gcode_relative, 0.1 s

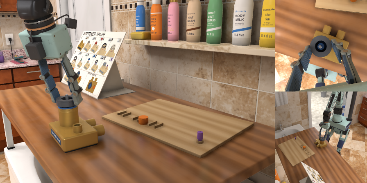R 445 41 122, 33 5 -94, 12 -99 -1, 58. Base. Camera -39 -463 302, 83 49 -25, 50 -86 -2

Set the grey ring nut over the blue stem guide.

G91 G1 X0.0 Y0.1 Z-2.1 A0.0 B0.0 C0.0 S51.8
